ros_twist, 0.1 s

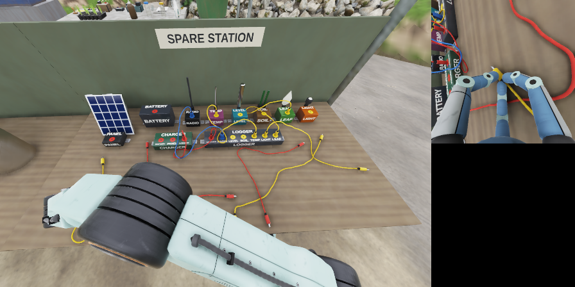R 263 440 13, 42 -58 -69, -40 56 -72, 8, tips 0 -18 146, 9 2 144, -9 2 144. Base. Head -3 54. Camera 57 206 581, 58 -3 -81, -5 -100 0

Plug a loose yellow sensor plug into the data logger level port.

twist: {linear: {x: 0.000, y: 0.000, z: 0.000}, angular: {x: 0.00, y: 0.00, z: 0.00}}
gripper: {position: 0.000}
thumb: {thumb_x: 0.000, thumb_y: 0.000, thumb_z: 0.000}
index: {index_x: 0.000, index_y: 0.000, index_z: 0.000}
middle: {middle_x: 0.000, middle_y: 0.000, middle_z: 0.000}
cmd_vel: {linear: {x: 0.000, y: 0.000}, angular: {z: 0.00}}
head: {pan: 0.00, tilt: 0.00}
